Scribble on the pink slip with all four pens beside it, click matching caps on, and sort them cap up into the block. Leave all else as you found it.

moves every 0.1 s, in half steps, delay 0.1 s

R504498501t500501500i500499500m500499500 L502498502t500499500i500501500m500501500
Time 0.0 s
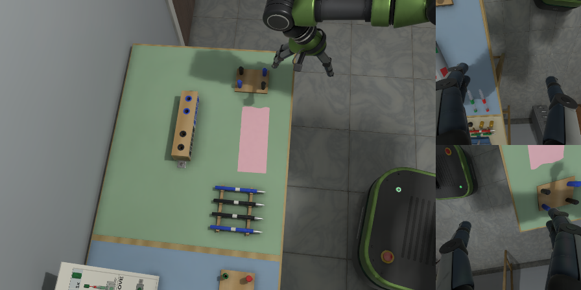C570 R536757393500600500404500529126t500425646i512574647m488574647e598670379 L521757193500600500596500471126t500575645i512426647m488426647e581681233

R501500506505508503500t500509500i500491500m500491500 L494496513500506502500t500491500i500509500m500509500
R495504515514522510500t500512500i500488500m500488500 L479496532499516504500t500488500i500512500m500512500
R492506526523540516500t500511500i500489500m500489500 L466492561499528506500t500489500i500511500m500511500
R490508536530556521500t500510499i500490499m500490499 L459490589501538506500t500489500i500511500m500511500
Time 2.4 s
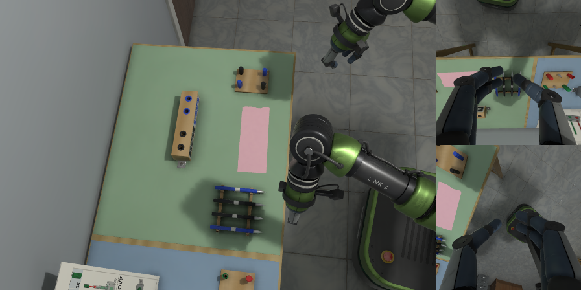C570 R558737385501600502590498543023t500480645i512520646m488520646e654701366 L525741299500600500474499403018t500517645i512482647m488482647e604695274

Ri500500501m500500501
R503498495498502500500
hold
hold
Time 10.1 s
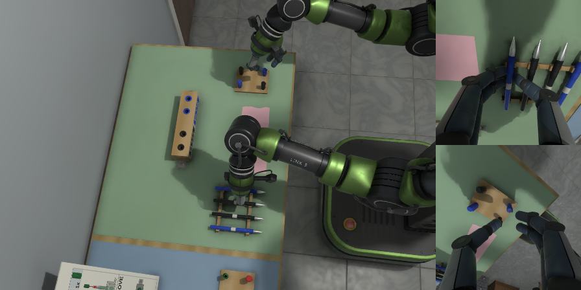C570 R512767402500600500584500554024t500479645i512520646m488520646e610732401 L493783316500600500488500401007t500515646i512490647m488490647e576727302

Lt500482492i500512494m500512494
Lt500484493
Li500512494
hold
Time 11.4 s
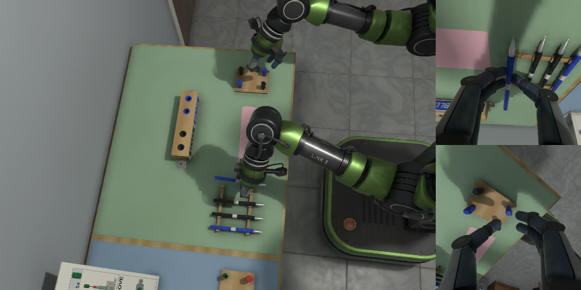C570 R512770403500600500584500554024t500479645i512520646m488520646e611732401 L494774321476597503488500401004t500512645i512491646m488491646e587730299

R502500500 L517486556509500560500
L515500552507500558500
L512510544507500552500
L510512538506500544500
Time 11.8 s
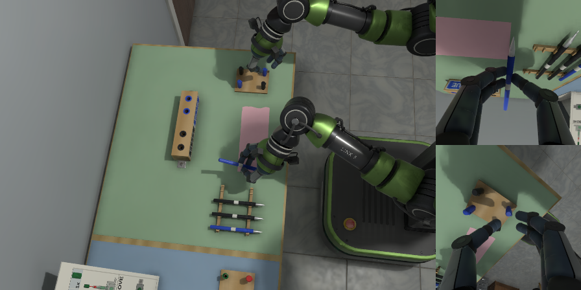C570 R512770403500600500584500554024t500479645i512520646m488520646e611732401 L496771331442581506488499401004t500512645i512491646m488491646e601733294

L508510528504502534500
L508508520504502524500
L506504510502502514500
L504502504
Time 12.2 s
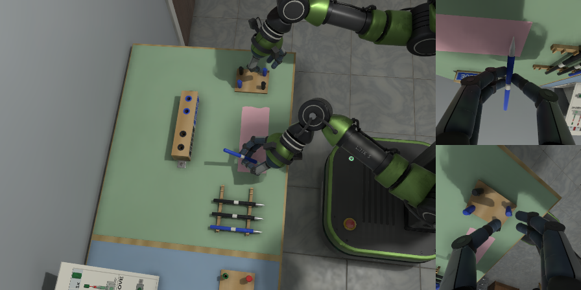C570 R512771403500600500584500554024t500479645i512520646m488520646e611732401 L497773335428569508488500401004t500512645i512491646m488491646e605733292

hold
hold
hold
hold
R500512500 L498506500
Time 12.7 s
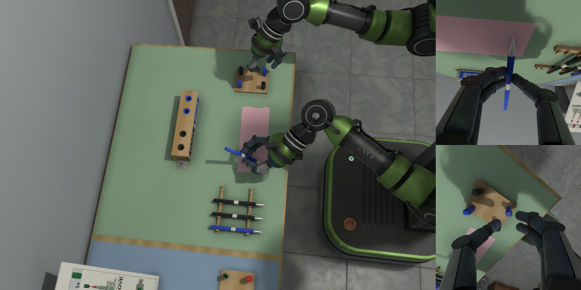C570 R512771403500600500584500554024t500479645i512520646m488520646e611732401 L497773336427567509488500401004t500512645i512491646m488491646e605733291

R500524500 L496514502500498502500
R502534500 L496516502
R502532500 L496514502
R502528500 L494508506
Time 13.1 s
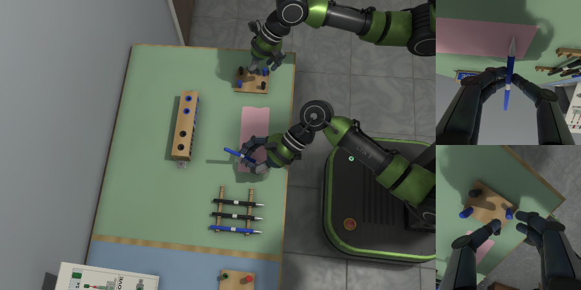C570 R512775403500600500584500554024t500479645i512520646m488520646e611732401 L496775336426567509488500401004t500512645i512491646m488491646e604733292

R502522498t500503500i500497500m500497500 L494504512
R502512498500500500500t500504500i500496500m500496500 L492500518
Ri500496500m500496500 L492500518
Rt500504500i500496500m500496500 L490500502
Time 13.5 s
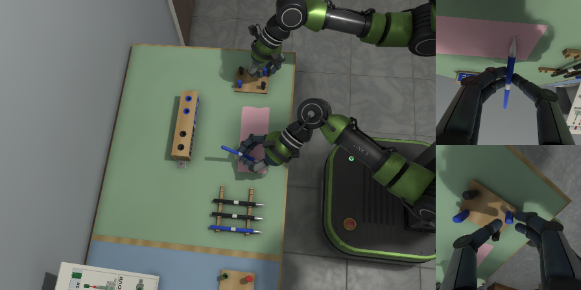C570 R512778403500600500584500554018t500482645i512517646m488517646e612732401 L495776339426567508489500401004t500512645i512491646m488491646e602733294

Rt500504500i500496500m500496500 L490500482
Ri500496500m500496500 L488498468
Rt500504500i500496500m500496500 L488498466
Rt500504500i500496500m500496500 L490498486
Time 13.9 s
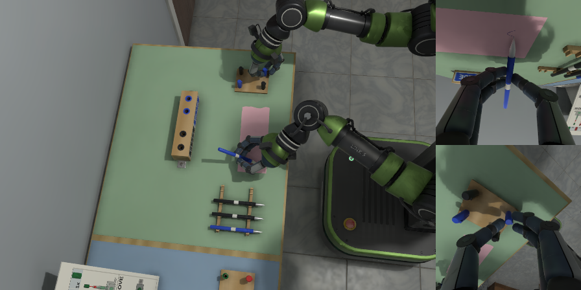C570 R512778403500600500584500554009t500486645i512513646m488513646e612732401 L492776335426567509488500401004t500512645i512491646m488491646e602733294

Ri500495500m500496500 L492500510
Rt500499500i500501500m500496500 L492500528
Ri500500499m500495500 L492498534
Rm500495500 L490498514
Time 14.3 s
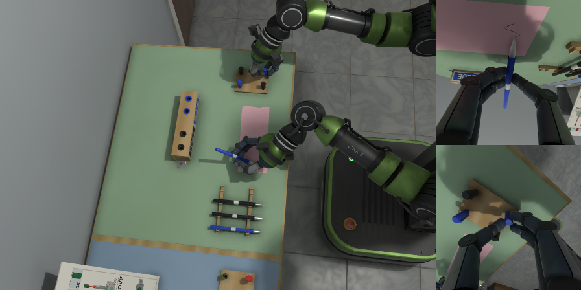C570 R512778403500600500584500554007t500487645i512512647m488508646e612732401 L491776338426567508488500401004t500512645i512491646m488491646e600732296

Rt500502500i500498500m500500499 L488498490
Rt500505499i500495499m500499499 L488500470
Rt500508497i500493498m500497498 L488500466
Rt500508496i500492497 L490498486
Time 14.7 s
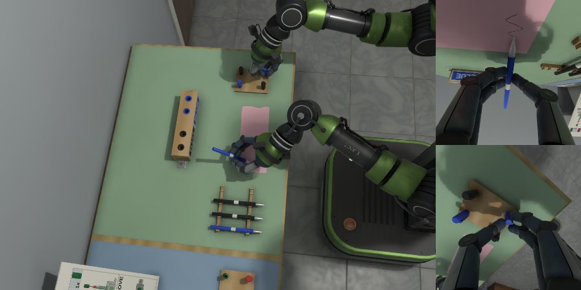C570 R512778403500600500584500554004t500488645i512512647m488506646e612732401 L489776336426567508489500401004t500512645i512491646m488491646e600732296

Rt500507497i500492497m500496498 L492498510i500511496m500513494
Ri500491497 L492498530
L492500534
Rt500505498 L490500514
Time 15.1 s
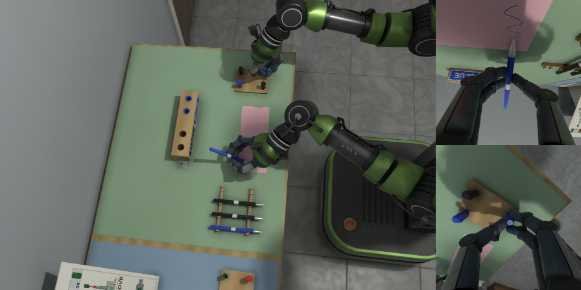C570 R512778403500600500584500554000t500490644i512512647m488502644e612732401 L487776339426567508489500401004t500512645i512491646m488491646e598732297

Ri500490496 L490498490
L490500470
L488496464
L484476474502500500500
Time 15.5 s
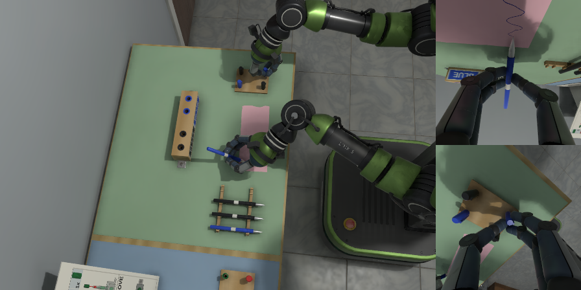C570 R512778403500600500584500554000t500490644i512512647m488502644e612732401 L485776336426567508489500401004t500511645i512490646m488491646e597732297

L480456490506498500500
L476448508524490494500
L476452520544482488500
R502488500 L476462528562476481500
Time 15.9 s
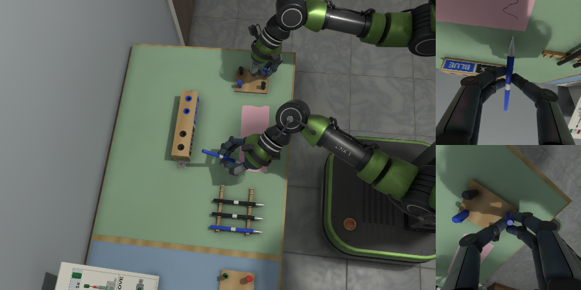C570 R512778403500600500584500554000t500490644i512512647m488502644e612732401 L481769336428568513493511401004t500511645i512490646m488491646e595732298

R502474500 L476468532572472479500
R500454500 L476472536578470477500
R496440498 L478472536578470477500
R478426496502500498500 L478474536580470477500
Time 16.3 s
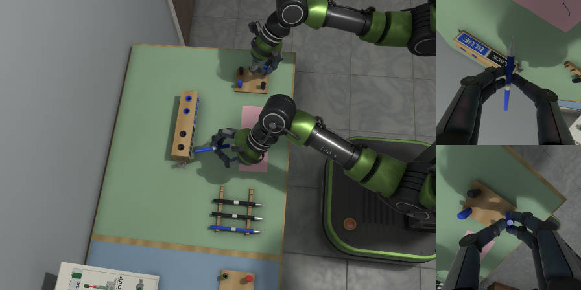C570 R512772403500600500584500554000t500490644i512512647m488502644e611732401 L477764342433568530513550414004t500511645i512490646m488491646e588730300

R458420492 L478474536580468477500
R436418489 L478474536580468477500
R422420485502500498500t500504499i500490496 L478476536580470477500
R414422483504500498500 L480476536580470477500
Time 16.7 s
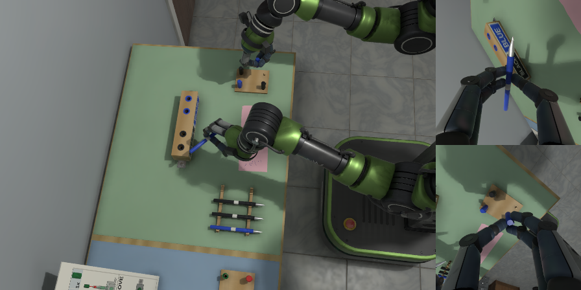C570 R504761402501600501584499554000t500490644i512512647m488502644e603731401 L474761348434560545532576443004t500511645i512490646m488491646e584729300

R412422483504500498500 L480476536580470477500
R412422483504500498500 L480476536580470477500
R412420485504500498500 L480478538580470477500
R412420485504500498500 L478484540582470477500
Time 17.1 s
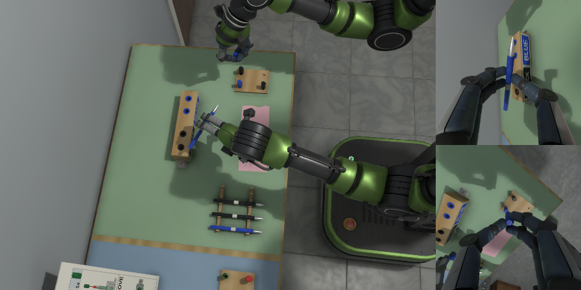C570 R488747400503600503584496554000t500489645i512511647m488502644e581724402 L470757356432544558550586494004t500511645i512490646m488491646e581729298

R412422485 L476488542582468477500
R412422485504500498500 L473494546582468477500
R412422483 L473498548580470477500
R414426473504500498500 L471502548580470477500
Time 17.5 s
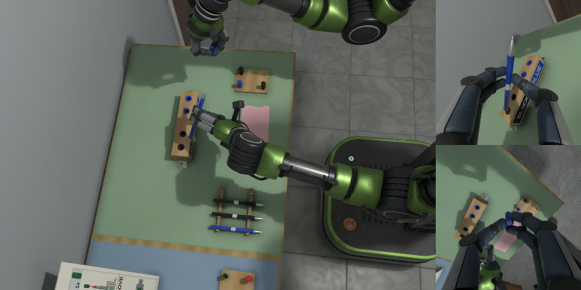C570 R473735397504600505584494554000t500489645i512511647m488502644e564714401 L465755363426526562558570540004t500511645i512490646m488491646e580728298

R418436459 L471502548580470477500
R429456441 L471502548580468477500
R443476425 L473502548580468477500
R461494420 L477502546574470479500
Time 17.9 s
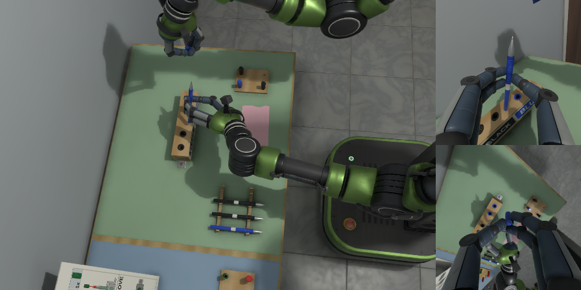C570 R460727389506600506584492554000t500489645i512511647m488502644e552703397 L460755372418510556556535575004t500511645i512490647m488491646e577727300

R473502428 L478504540564472483500
R481504442 L484504532550478485500
R490504458 L488502522536484490500
R494502474 L494502512522490494500
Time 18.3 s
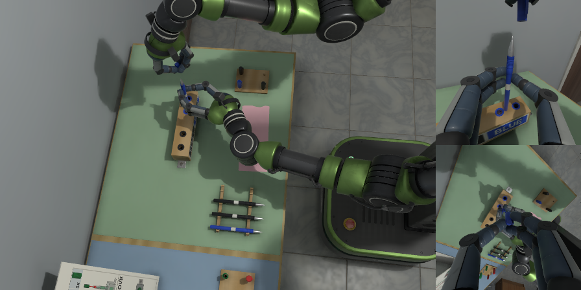C570 R456727379505600507584492554000t500489645i512511647m488502644e549699392 L456755377411502546546504588004t500511645i512490647m488491646e573725304

L498500506
hold
hold
hold
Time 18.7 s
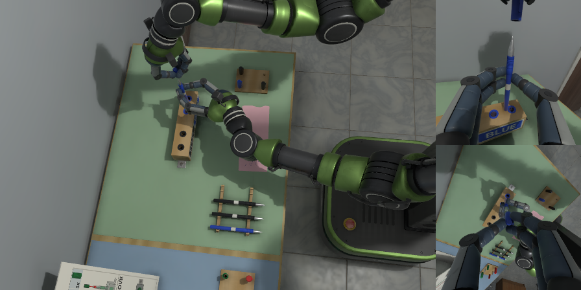C570 R455727377505600506584492554000t500489645i512511647m488502644e549699392 L456755378410501545545500590004t500511645i512490647m488491646e573725305

Lt500486494i500513495
hold
R504504502 L502500500
R506512502500498502500 L504502500498502502500
R506522502498498504500 L504504502
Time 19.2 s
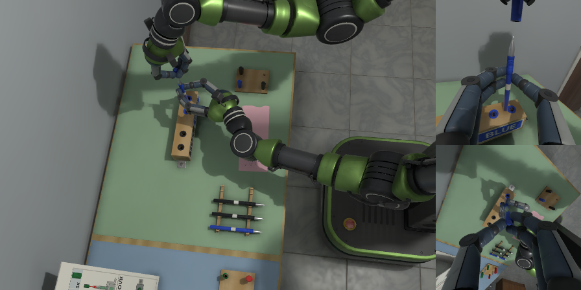C570 R455728377505600506584493554000t500489645i512511647m488502644e549699392 L456756378411501545545500589004t500511645i512490647m488491646e572725305

R506528502 L504506502498502502500
R504530502498500504500 L502504500498502502500
R504532500 L502504500
R502530500
